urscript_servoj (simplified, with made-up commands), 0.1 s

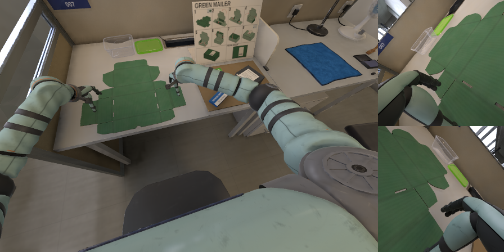R joints 64 37 -55 83 57 -76 70, 624 -105 52, 1 0 -100, 99 17 0, 81, tips 13 -10 103, 18 89 104, 3 90 105. L joints 46 46 -29 84 64 -72 41, 625 273 52, 1 0 -100, -98 18 -1, 81, tips 13 10 103, 18 -89 104, 3 -90 105. Torso joints 203. Base. Head -16 53. Camera 152 -20 553, 42 -17 -89, -28 -96 5
right: servoj([1.1182, 0.6396, -0.9598, 1.4490, 1.0003, -1.3202, 1.2301])
right: rq_move(0)
right: set_thumb([0.013, -0.010, 0.103])
right: set_index([0.018, 0.089, 0.104])
right: set_middle([0.003, 0.090, 0.105])
left: servoj([0.8040, 0.8085, -0.5035, 1.4679, 1.1118, -1.2653, 0.7106])
left: rq_move(0)
left: set_thumb([0.013, 0.010, 0.103])
left: set_index([0.018, -0.089, 0.104])
left: set_middle([0.003, -0.090, 0.105])
set_torso([0.203])
set_base([0.000, 0.000, 0.0000])
set_head([-0.2841, 0.9318])

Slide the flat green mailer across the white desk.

right: servoj([1.0870, 0.6100, -0.9747, 1.3984, 0.9399, -1.2529, 1.2077])
left: servoj([0.7815, 0.7795, -0.5167, 1.4206, 1.0638, -1.1971, 0.6729])
set_base([0.000, 0.000, -0.0001])
